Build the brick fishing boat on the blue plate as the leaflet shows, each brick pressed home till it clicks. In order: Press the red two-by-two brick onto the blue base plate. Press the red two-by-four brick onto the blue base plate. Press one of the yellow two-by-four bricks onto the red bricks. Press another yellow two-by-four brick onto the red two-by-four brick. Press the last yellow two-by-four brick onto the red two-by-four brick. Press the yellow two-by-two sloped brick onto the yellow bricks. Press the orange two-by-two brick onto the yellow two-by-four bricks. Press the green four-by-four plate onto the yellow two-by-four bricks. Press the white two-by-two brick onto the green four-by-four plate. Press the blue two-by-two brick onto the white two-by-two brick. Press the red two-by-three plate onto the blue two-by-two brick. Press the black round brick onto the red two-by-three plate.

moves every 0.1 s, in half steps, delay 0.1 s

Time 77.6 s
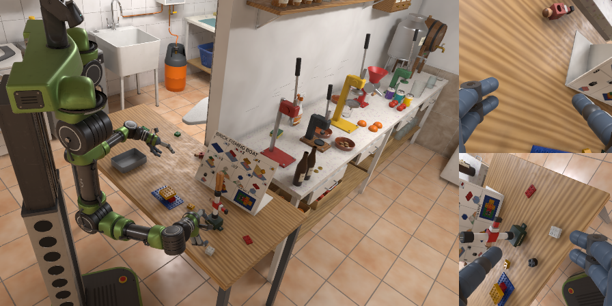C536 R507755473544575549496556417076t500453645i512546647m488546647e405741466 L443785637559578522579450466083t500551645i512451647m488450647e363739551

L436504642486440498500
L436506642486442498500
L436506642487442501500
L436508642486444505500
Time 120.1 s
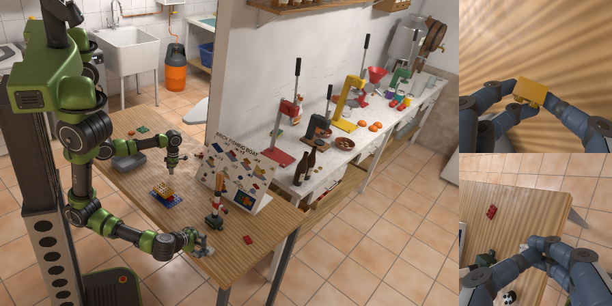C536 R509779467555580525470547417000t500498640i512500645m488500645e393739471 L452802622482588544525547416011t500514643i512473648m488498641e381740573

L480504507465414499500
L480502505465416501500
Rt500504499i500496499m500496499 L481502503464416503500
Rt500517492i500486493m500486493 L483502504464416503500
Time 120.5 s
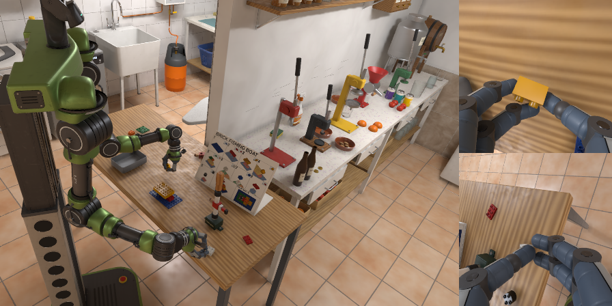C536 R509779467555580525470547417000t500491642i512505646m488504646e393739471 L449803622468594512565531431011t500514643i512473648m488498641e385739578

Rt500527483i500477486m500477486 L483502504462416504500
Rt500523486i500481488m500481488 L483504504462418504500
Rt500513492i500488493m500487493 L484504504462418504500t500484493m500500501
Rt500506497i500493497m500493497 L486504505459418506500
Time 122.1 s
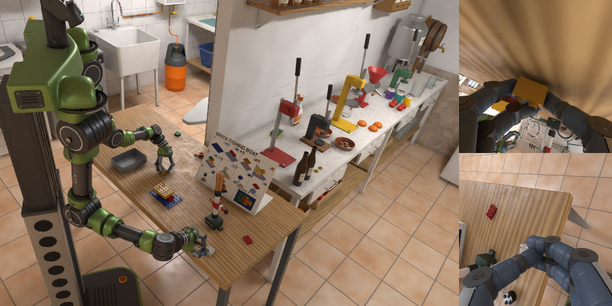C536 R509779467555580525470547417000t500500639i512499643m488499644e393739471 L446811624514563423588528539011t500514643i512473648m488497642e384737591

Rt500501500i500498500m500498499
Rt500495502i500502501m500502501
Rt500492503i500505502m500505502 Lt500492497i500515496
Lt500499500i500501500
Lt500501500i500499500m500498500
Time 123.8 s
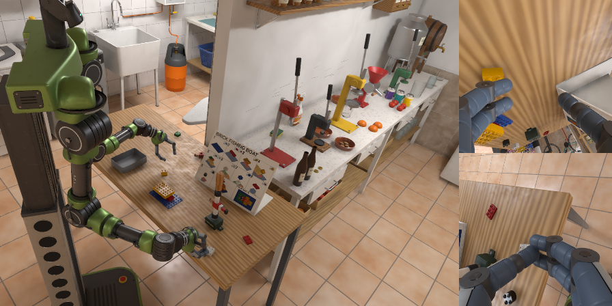C536 R509779467555580525470547417000t500496640i512502646m488502646e393739471 L449793637552581475581461544051t500534645i512466647m488467646e370741566

Rt500503499i500496498m500496498 L515442568554492483500
Rt500517492i500486493m500486493 L510458548536494489500
Rt500527483i500477486m500477486 L506476526
Rt500523485i500480488m500480488 L501490511
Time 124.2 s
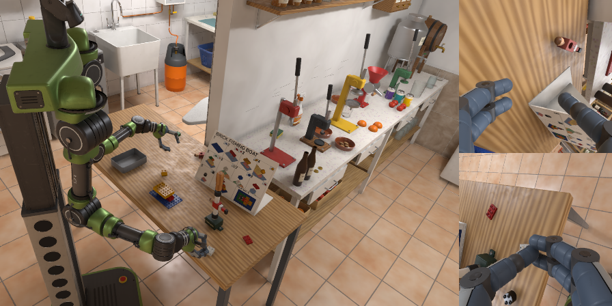C536 R509779467555580525470547417000t500497641i512501645m488501645e393739471 L453782651562578506573439529051t500535645i512466647m488466646e369741564

Rt500513492i500487493m500487493 L499496504502500499500
Rt500506497i500493497m500493497
Rt500501500i500498499m500498499
Rt500495502i500502501m500502501
Rt500492503i500505502m500505502 B500503502
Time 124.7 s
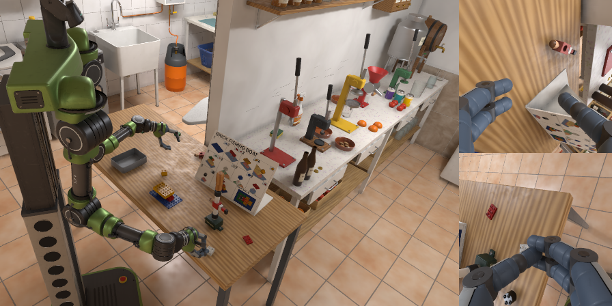C536 R509779467555580525470547417000t500498640i512500645m488500645e393739471 L453781652563577508573438528051t500535645i512466647m488466646e369741565

B500510504
B499517507
B499524510
Rt500504499i500496499m500496499 B499530514
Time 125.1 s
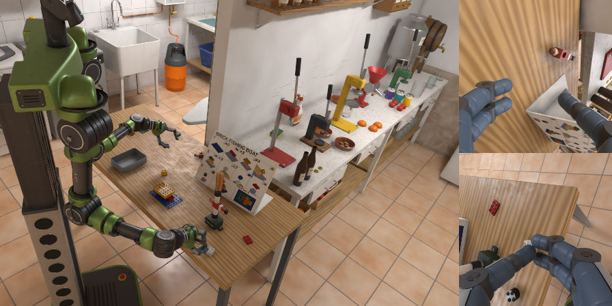C536 R508779473554580526471547417000t500492642i512504646m488504646e392739475 L449781657563577509573438529051t500535645i512466647m488466646e367741568

Rt500517492i500486493m500486493 B498537517
Rt500527483i500478486m500478486 B498542519
Rt500523485i500480488m500480488 B498547521
Rt500514492i500487493m500487493 B497552523
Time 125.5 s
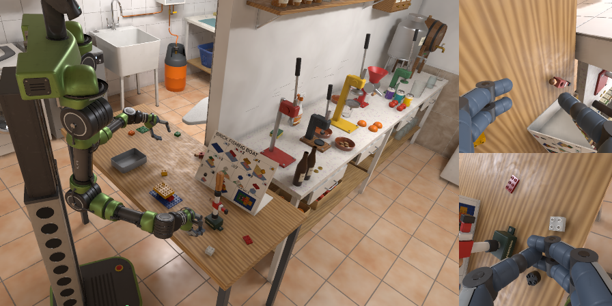C536 R502779497553580529476547415000t500500639i512499644m488499644e387739490 L434781677562577512571438533051t500535645i512466647m488466646e358741582

Rt500506497i500493497m500493497 L498500499 B496556525
Rt500501499i500498499m500498499 B497559527
Rt500495502i500502501m500502501 B497562528
Rt500492503i500505502m500505502 B496564529
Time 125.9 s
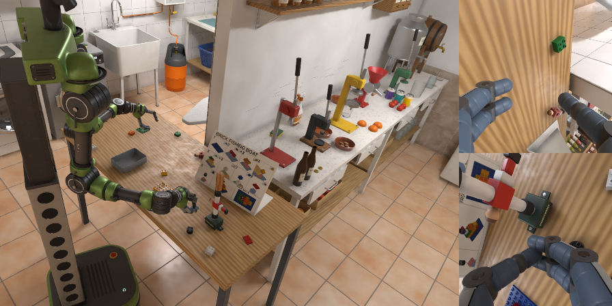C536 R494779525551580533481547414000t500499640i512500644m488500644e379739514 L414781701561577517568438538051t500535645i512466647m488466646e342741603

B496566530
Ri500504502m500504502 B496567530
B496566530
Rt500504499i500496499m500496499 B496565530
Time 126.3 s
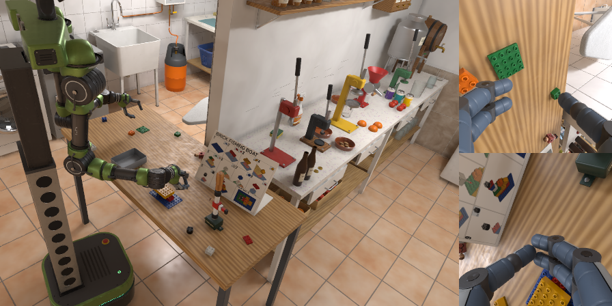C536 R478779568547580538490547412000t500491642i512505647m488505647e366739541 L380781734559577523564438545051t500535645i512466647m488466646e321741626

Rt500517491i500486492m500486492 B496564529
Rt500527483i500477486m500477486 B496562528
Rt500523486i500480488m500480488 B497559526
Rt500513493i500487493m500487493 B497555525
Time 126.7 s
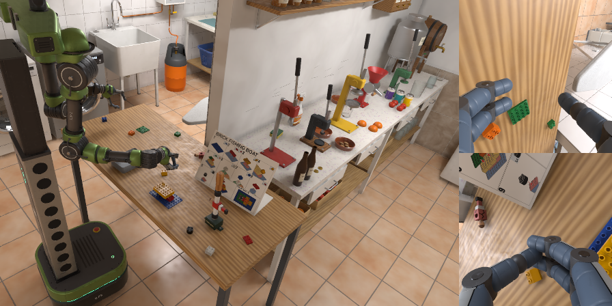C536 R460779602544580541498547412000t500500639i512499644m488499644e351739566 L348782759557577528560438550051t500535645i512466647m488466646e299741647

Rt500506497i500493497m500493497 B497551523
Rt500501500i500498499m500498499 B498546521
Rt500495502i500502501m500502501 B498541519
Rt500492503i500505502m500505502 B498535516
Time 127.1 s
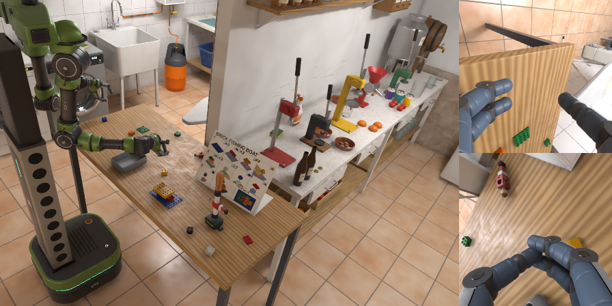C536 R446778626541580544504547412000t500499640i512500644m488500644e338739585 L324782776555577531557438554051t500535645i512466647m488466646e280741662

Ri500504502m500504502 B499529513
B499523510
B499516507
Rt500510496i500491496m500491496 B500509504
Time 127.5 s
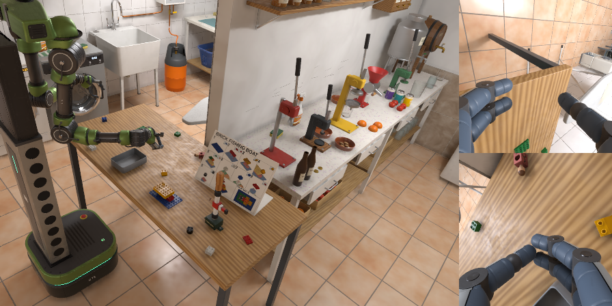C536 R435779642539580546507547412000t500491642i512504647m488504647e329739596 L307782786554577534554438556051t500535645i512466647m488466646e268741671

Rt500522487i500482489m500482489
Rt500527483i500477486m500477486
Rt500519488i500483490m500483490
Rt500510494i500490495m500490495
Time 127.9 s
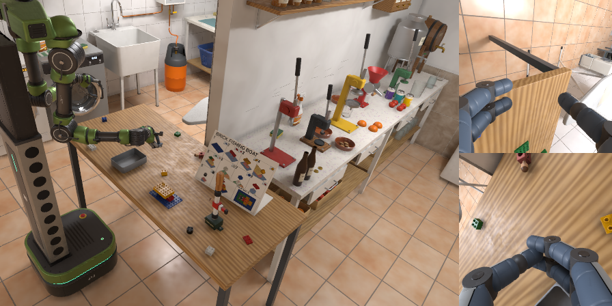C536 R434779643539580546508547412000t500500638i512499643m488499643e328739598 L306781787554577534554438557051t500535645i512466647m488466646e266741672

Rt500504498i500495498m500495498
Rt500499501i500499500m500499500
Rt500493503i500504502m500504502
Rt500492503i500505502m500505502
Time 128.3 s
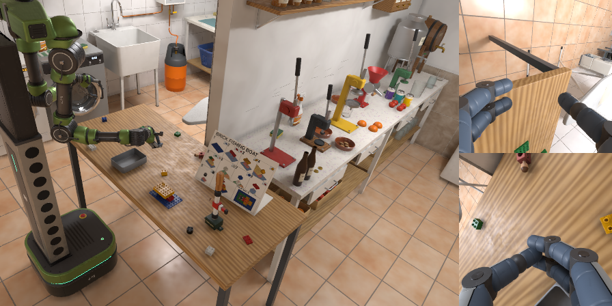C536 R434779643539580546508547412000t500498640i512500645m488500645e328739598 L305781787554577534554438557051t500535645i512466647m488466646e266741672

Ri500505502m500505502
hold
Ri500502501m500502501
Rt500508497i500493497m500493497
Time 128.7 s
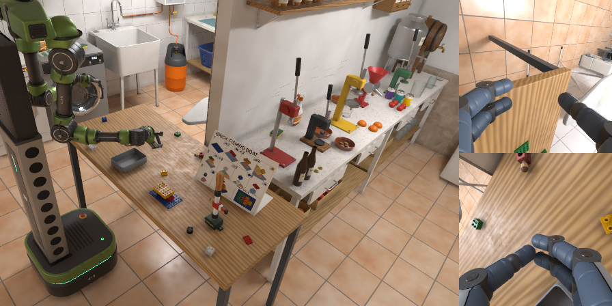C536 R434779643539580546508547412000t500491642i512505647m488505647e328739598 L306781787554577534554438557051t500535645i512466647m488466646e266741672

Rt500521489i500483490m500483490
R502504494499506504500
R511514482495520511500t500500498i500502498m500502498
R519528466493538519500t500476505i500523503m500523503
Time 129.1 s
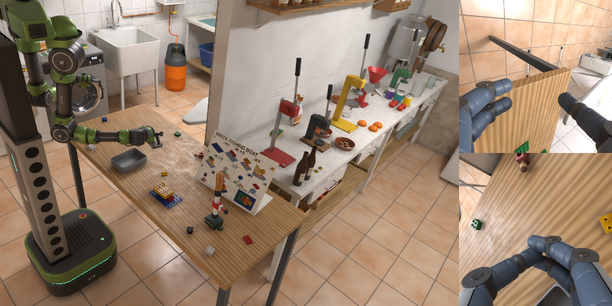C536 R435779643539580545506547412000t500499639i512500644m488500644e328739598 L305781787554577534554438557051t500535645i512466647m488466646e266741672

R530542450489558526500t500468506i500529504m500529504
R535550439491574529500t500469505i500531503m500531503
R536550435493584527500i500519501m500519501
R529544435498584522500t500493500
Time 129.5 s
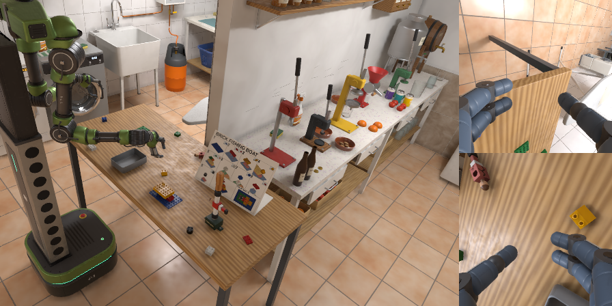C536 R440787634538588527469540414045t500468645i512529648m488529648e327739597 L306781787554577534554438557051t500535645i512466647m488466646e266741672

R518532439502580515500i500503499m500503499
R507526448506568508500
R499530463506550502500t500501500
R496532476504532499500
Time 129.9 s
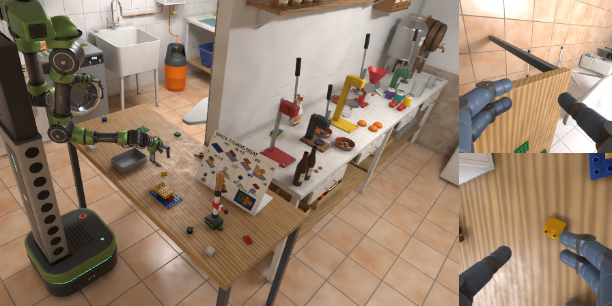C536 R443793624538592512432537437054t500464645i512535647m488535647e325739596 L306781787554577534554438557051t500535645i512466647m488466646e266741672

R497524487502516499500t500501501i500499500m500499500
hold
hold
hold
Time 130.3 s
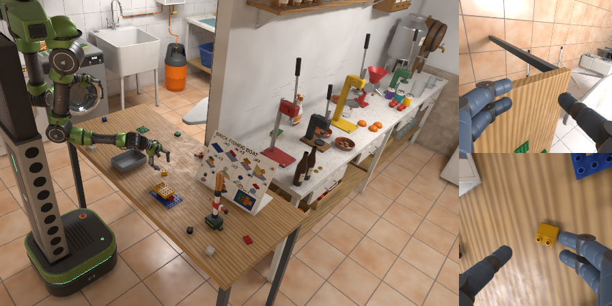C536 R442797622539591510426538445053t500465646i512534647m488534647e323738595 L305781787554577534554438557051t500535645i512466647m488466646e266741672

hold
R504504501497500512500t500501500i500499500m500499500
R508508500493500527500t500510498i500493499m500493499
R516516502489500543500t500504500i500496500m500496500
R518526501486502552500t500512497i500491498m500491498
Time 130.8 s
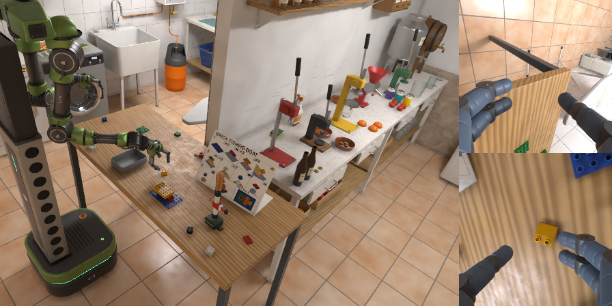C536 R443797623534594508424533444048t500467645i512533647m488533647e326739596 L305781787554577534554438557051t500535645i512466647m488466646e266741672

R519540499486502552500t500498500i500500501m500500501
R515548498489502543500t500497501
R507550498493500527500i500503501m500503501
R501546498496500514500
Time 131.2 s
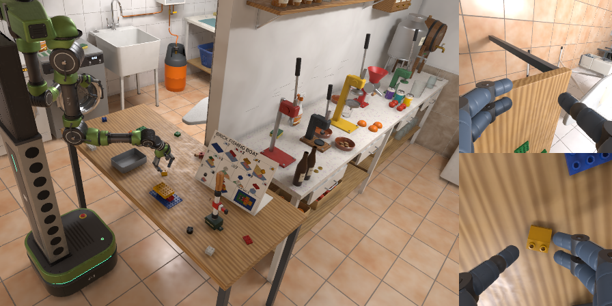C536 R445804623506600501418506443040t500471645i512529647m488529647e342741598 L306781787554577534554438557051t500535645i512466647m488466646e266741672

R498530499t500499500
R496516499
hold
hold
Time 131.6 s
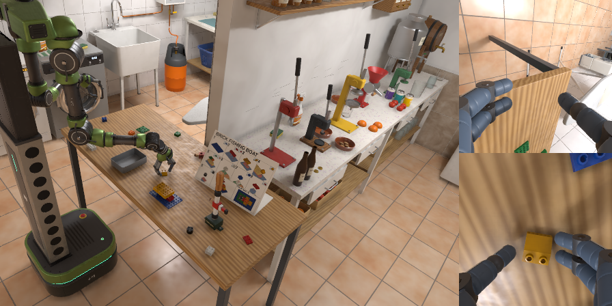C536 R445810623500600500418500443044t500469646i512530647m488530647e347741599 L306781787554577534554438557051t500535645i512466647m488466646e266741672

hold
R500500500502500501500t500504500i500495500m500495500
R500500500t500505500
R500500500t500505500i500494500m500494500
